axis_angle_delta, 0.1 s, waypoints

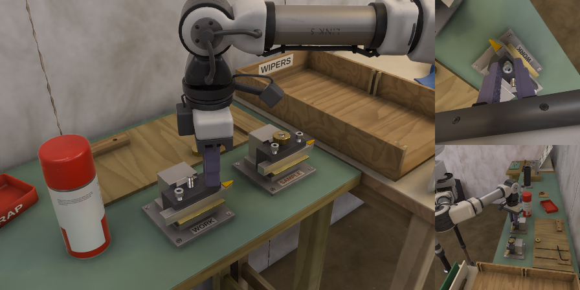R 644 -117 887, 1 0 -100, -77 64 0, 20. Base. Camera 291 246 1267, 57 -61 -55, -74 -67 -2

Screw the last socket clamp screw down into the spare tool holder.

position: 0.1 0.0 0.1; rotation: -0.01 -0.01 1.00 42.5
base: 0.0 0.0 0.0
